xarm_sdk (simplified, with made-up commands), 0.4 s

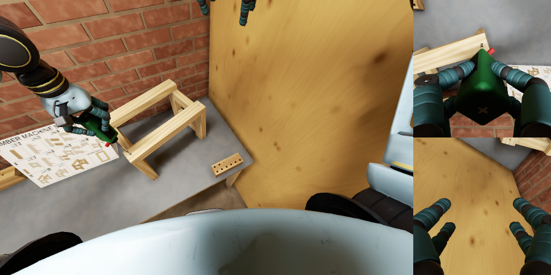R 516 -107 1476, 34 -28 -90, 64 77 1, 78, tips 19 -47 131, 19 47 131, -19 47 131, -19 -47 131. L 401 271 1260, 1 -1 -100, -33 94 -1, 17, tips 19 17 129, 19 -16 129, -19 -17 129, -19 17 129. Base. Camera 121 -8 1596, 51 -7 -86, -13 -99 0
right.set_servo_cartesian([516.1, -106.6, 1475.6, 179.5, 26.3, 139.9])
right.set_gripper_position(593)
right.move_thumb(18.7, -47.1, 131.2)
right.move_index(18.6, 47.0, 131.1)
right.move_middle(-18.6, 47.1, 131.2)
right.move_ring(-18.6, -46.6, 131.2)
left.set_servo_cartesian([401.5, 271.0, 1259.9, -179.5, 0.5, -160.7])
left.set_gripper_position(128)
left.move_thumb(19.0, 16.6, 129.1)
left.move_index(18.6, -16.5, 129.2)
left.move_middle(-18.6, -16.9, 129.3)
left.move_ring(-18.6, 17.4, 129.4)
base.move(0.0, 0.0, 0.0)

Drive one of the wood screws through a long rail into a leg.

right.set_servo_cartesian([516.3, -105.9, 1475.5, 179.4, 26.3, 139.8])
right.set_gripper_position(589)
right.move_thumb(18.8, -46.9, 131.2)
right.move_index(18.6, 46.6, 131.1)
right.move_middle(-18.6, 46.9, 131.1)
right.move_ring(-18.6, -46.9, 131.2)
left.set_servo_cartesian([402.3, 271.8, 1260.7, -179.7, 0.7, -160.7])
left.set_gripper_position(15)
left.move_thumb(17.0, -17.7, 108.8)
left.move_index(20.6, 32.5, 82.3)
left.move_middle(-16.6, 31.9, 79.4)
left.move_ring(-16.6, -31.6, 79.3)
base.move(0.0, 0.2, 0.0)
